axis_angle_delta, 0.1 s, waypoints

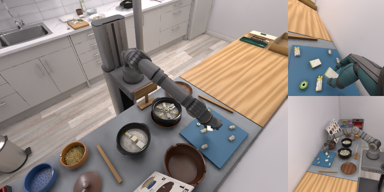R 628 68 76, -10 13 -99, 77 64 1, 14, tips 13 20 105, 13 56 106, 6 36 59. Base. Camera 748 -408 727, -56 40 -72, 62 79 -5

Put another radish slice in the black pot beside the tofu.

position: -5.4 -6.9 1.5; rotation: 0.07 0.98 -0.20 0.5; gripper: 0.0; thumb: 0.0 0.4 0.0; index: 0.0 -0.4 0.0; middle: 0.0 0.0 0.0
base: 0.1 0.0 0.0
